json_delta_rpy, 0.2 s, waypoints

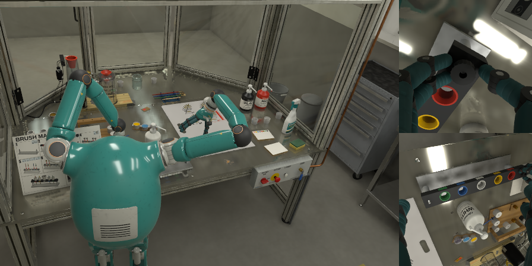R 244 -380 343, 4 41 -91, -20 90 39, 126, tips 0 -75 146, 12 74 147, -12 74 147. L 273 -2 125, 0 0 -100, 74 68 0, 30, tips 0 24 145, 12 -23 147, -12 -23 147. Base. Camera -1117 -80 1334, 79 -19 -58, -16 -98 11

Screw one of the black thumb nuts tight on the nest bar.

{"right": {"position": {"x": 0.4, "y": 0.7, "z": -0.5}, "thumb": {"thumb_x": 0.0, "thumb_y": 0.1, "thumb_z": 0.0}, "index": {"index_x": 0.0, "index_y": -0.1, "index_z": 0.0}, "middle": {"middle_x": 0.0, "middle_y": -0.1, "middle_z": 0.0}}, "left": {"position": {"x": -0.9, "y": 0.4, "z": 0.0}, "rotation": {"roll": 0.0, "pitch": 0.0, "yaw": 21.5}, "grip": 0.16, "thumb": {"thumb_x": 0.0, "thumb_y": -4.0, "thumb_z": 0.0}, "index": {"index_x": 0.0, "index_y": 4.4, "index_z": 0.0}, "middle": {"middle_x": 0.0, "middle_y": 4.4, "middle_z": 0.0}}, "base": {"forward": -0.4, "left": -0.1, "turn_left": 0.0}}
